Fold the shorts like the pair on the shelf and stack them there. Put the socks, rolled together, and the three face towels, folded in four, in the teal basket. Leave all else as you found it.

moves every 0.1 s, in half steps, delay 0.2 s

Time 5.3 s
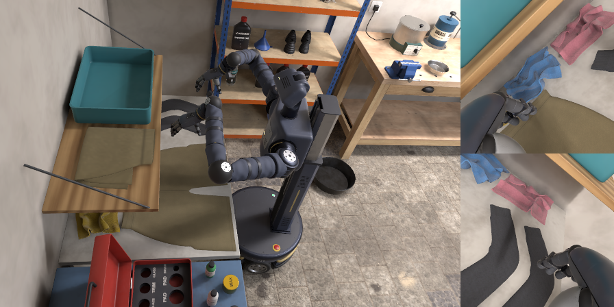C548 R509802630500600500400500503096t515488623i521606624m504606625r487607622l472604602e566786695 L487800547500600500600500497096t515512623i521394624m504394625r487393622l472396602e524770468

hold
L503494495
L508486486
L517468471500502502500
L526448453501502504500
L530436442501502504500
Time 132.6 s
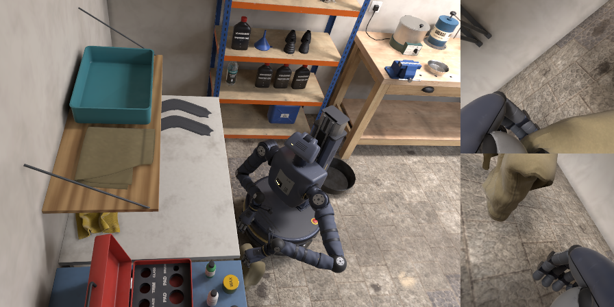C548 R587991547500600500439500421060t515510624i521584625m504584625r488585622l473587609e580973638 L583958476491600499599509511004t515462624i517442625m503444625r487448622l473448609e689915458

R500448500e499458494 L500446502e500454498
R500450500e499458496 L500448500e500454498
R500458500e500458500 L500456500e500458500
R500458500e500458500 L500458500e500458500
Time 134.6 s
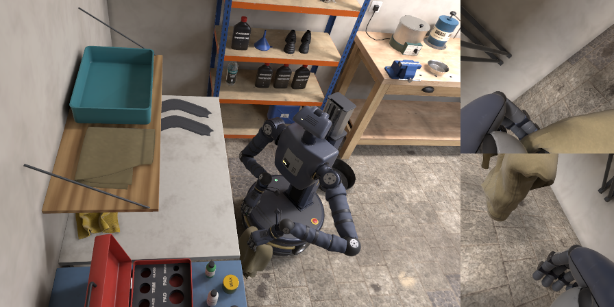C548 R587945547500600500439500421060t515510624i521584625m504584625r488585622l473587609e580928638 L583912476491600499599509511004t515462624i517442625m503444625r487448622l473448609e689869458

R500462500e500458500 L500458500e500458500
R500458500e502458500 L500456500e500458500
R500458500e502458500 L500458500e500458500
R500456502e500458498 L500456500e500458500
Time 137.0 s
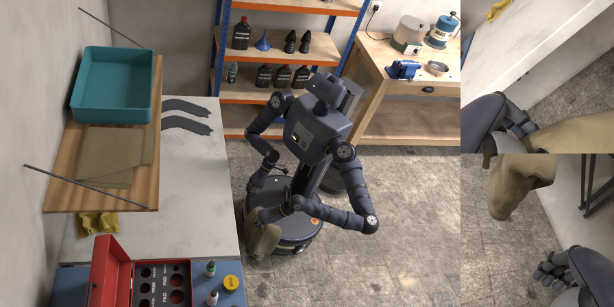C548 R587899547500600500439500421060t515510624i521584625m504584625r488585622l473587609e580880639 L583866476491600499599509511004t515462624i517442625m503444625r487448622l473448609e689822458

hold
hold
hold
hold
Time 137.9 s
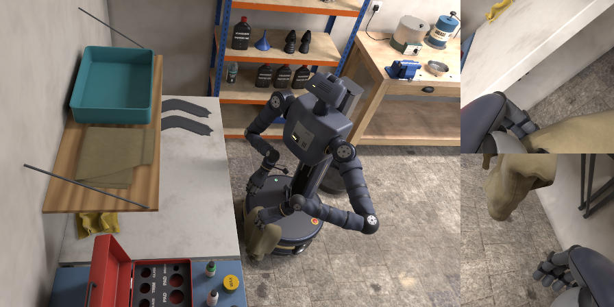C548 R587899547500600500439500421060t515510624i521584625m504584625r488585622l473587609e580880639 L583866476491600499599509511004t515462624i517442625m503444625r487448622l473448609e689822458

hold
R500498502
R500494502e500494500 L500492500e500494500
R500486500e500486498 L500482500e500484500
R500476500e500474498 L500472502e500474500
R500466500e500466500 L500466502e500466500
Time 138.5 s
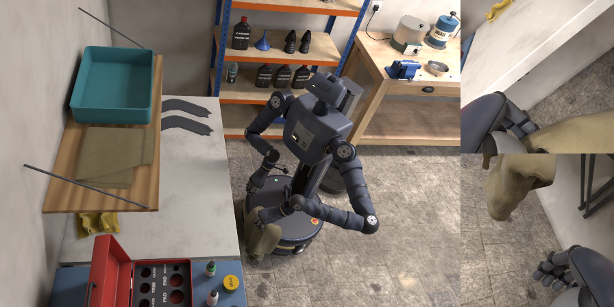C548 R587898547500600500439500421060t515510624i521584625m504584625r488585622l473587609e580879639 L583865476491600499599509511004t515462624i517442625m503444625r487448622l473448609e689821458

R500458502e502460498 L500458500e500460500
R500450502e501460496 L500450500e500456500
R502450500e501460494 L500446500e500456500
R500452500e499458494 L500450502e500458500
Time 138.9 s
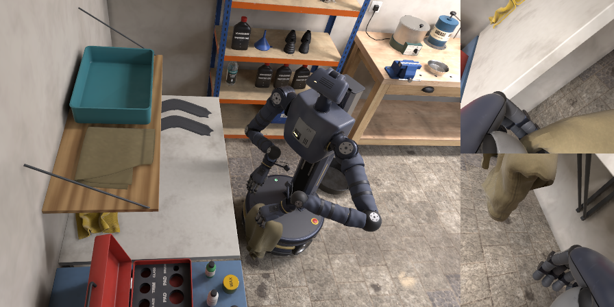C548 R587890547500600500439500421060t515510624i521584625m504584625r488585622l473587609e580871638 L583857476491600499599509511004t515462624i517442625m503444625r487448622l473448609e689812458

R500456500e500458498 L500456502e500458500
R500458500e500458500 L500458500e500458500
R500462500e500458500 L500458500e500458500
R500460500e500458500 L500458500e500458500
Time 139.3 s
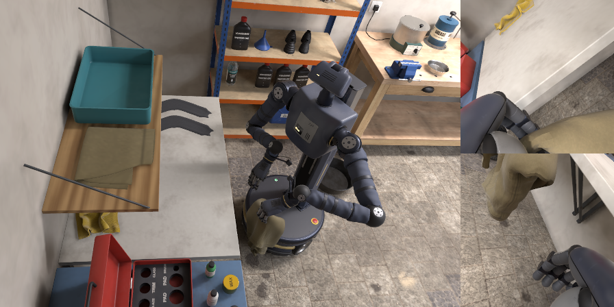C548 R587880547500600500439500421060t515510624i521584625m504584625r488585622l473587609e580862638 L583847476491600499599509511004t515462624i517442625m503444625r487448622l473448609e689803458

R500458500e500458500 L500454500e500458500
R500458500e500458500 L500456500e500458500
R500460502e500458500 L500460502e500458500
R500458502e500460500 L500458502e500458500
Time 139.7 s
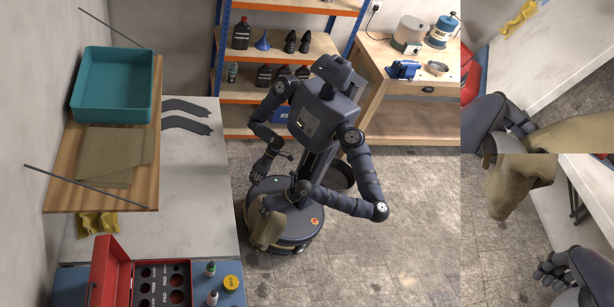C548 R587871547500600500439500421060t515510624i521584625m504584625r488585622l473587609e580853638 L583838476491600499599509511004t515462624i517442625m503444625r487448622l473448609e689794458

R500458500e502460500 L500456500e500460500
R500460500e500458500 L502458500e500460500
R502460500e500458500 L502458500e500458500
R500458500e500458498 L500454500e500456500
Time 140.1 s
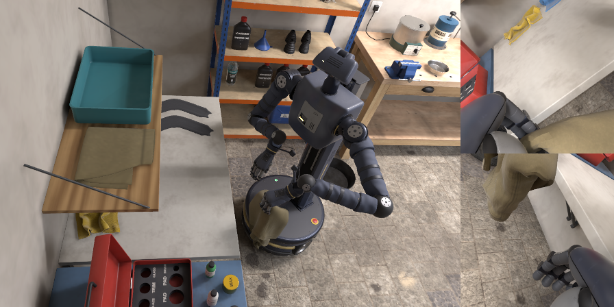C548 R587862547500600500439500421060t515510624i521584625m504584625r488585622l473587609e580844638 L583829476491600499599509511004t515462624i517442625m503444625r487448622l473448609e689786458

R500460500e500458500 L500456502e500458500
R500458502e500458500 L500456502e500458500
R500458502e500458500 L500456500e500458500
R500458502e500458500 L500458500e500458500
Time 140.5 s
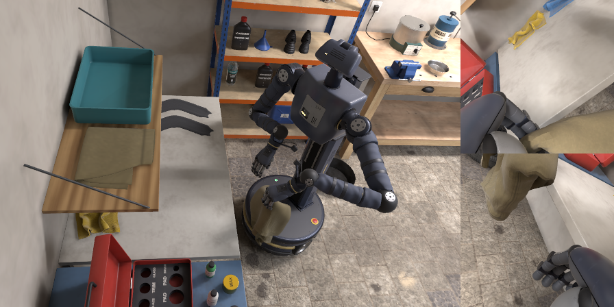C548 R587853547500600500439500421060t515510624i521584625m504584625r488585622l473587609e580835638 L583820476491600499599509511004t515462624i517442625m503444625r487448622l473448609e689777458

R500460500e500458500 L500460500e500460500
R500460500e502458500 L500458502e500460500
R500458500e502458500 L500456500e500458500
R500458500e500458500 L500456502e500458500
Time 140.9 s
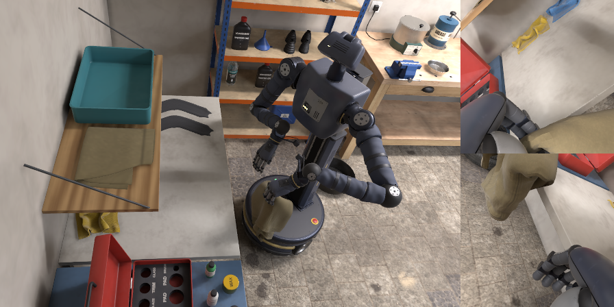C548 R587844547500600500439500421060t515510624i521584625m504584625r488585622l473587609e580826638 L583811476491600499599509511004t515462624i517442625m503444625r487448622l473448609e689768458

R500464502e500458502 L500462500e500458500
R500474502e501460506 L500472500e500464500
R500484502e501474504 L500482500e500478500
R500492500e500490500 L500490502e500492500
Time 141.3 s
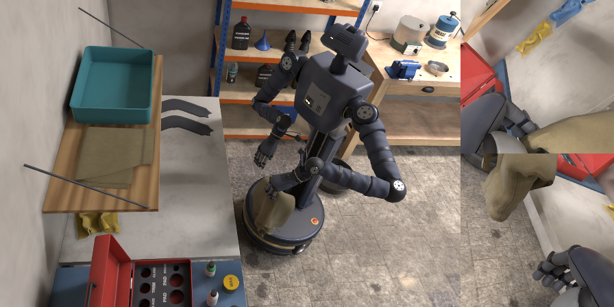C548 R587836547500600500439500421060t515510624i521584625m504584625r488585622l473587609e580817639 L583803476491600499599509511004t515462624i517442625m503444625r487448622l473448609e689759458

Re500500498
hold
hold
hold
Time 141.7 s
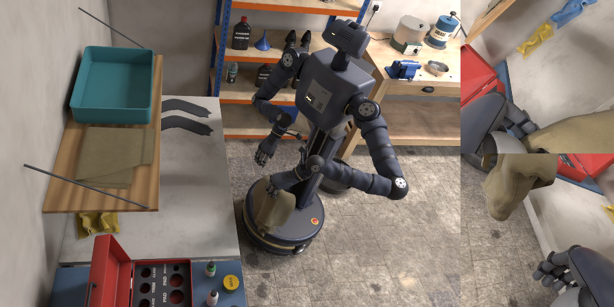C548 R587835547500600500439500421060t515510624i521584625m504584625r488585622l473587609e580816639 L583802476491600499599509511004t515462624i517442625m503444625r487448622l473448609e689758458

hold
hold
B507500500
B521500500
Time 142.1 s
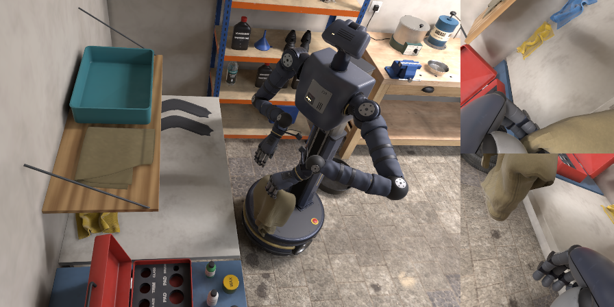C548 R587835547500600500439500421060t515510624i521584625m504584625r488585622l473587609e580816639 L583802476491600499599509511004t515462624i517442625m503444625r487448622l473448609e689758458

B537500500
B547500500
B548500500
B540500500
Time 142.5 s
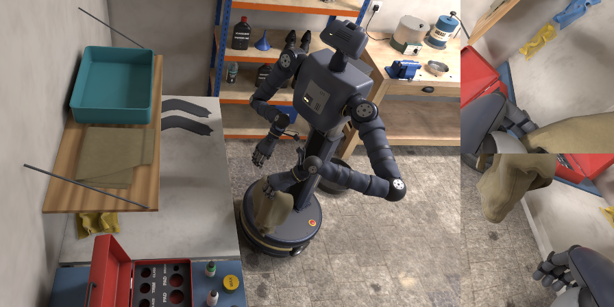C548 R579835541500600499439499421060t515510624i521584625m504584625r488585622l473587609e569816631 L575801470491600499599509511004t515462624i517442625m503444625r487448622l473448609e678758450

B525500500
B510500497
B503500488
B504500473
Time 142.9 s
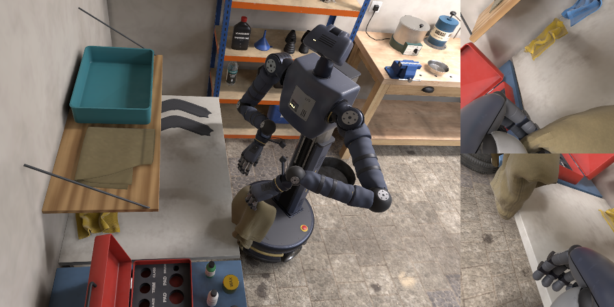C548 R566835531501600500439501421060t515510624i521584625m504584625r488585622l473587609e559816624 L561802460492600500599508511004t515462624i517442625m503444625r487448622l473448609e668758443

R498500502500502500500 B509500457
L489502498 B514499443
B516499434
L496498503 B517499430
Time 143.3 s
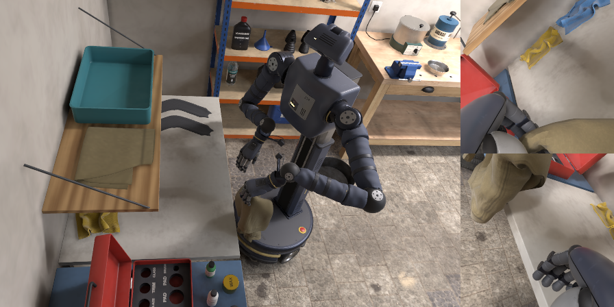C548 R561835537500600500431500428060t515510624i521584625m504584625r488585622l473587609e563816630 L550801466491600500600509502004t516462624i517442625m503444625r487448622l473448609e650758438

R501498504 B517499430
L503496504 B516499433
L500498502 B514499440
B512499450
